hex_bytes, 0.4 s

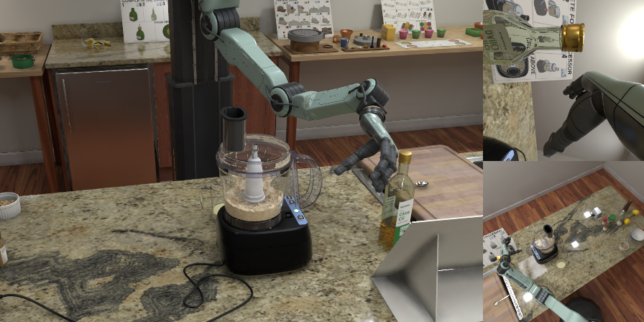R 294 613 1168, -62 60 -51, 55 -13 -82, 115, tips 20 -11 148, 27 122 150, 5 124 150, -16 124 145. Base. Camera 873, 0 44 90, 100 -1 0

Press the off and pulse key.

83E793C3288B73F74D000800800800800800800800800800800800800800800800
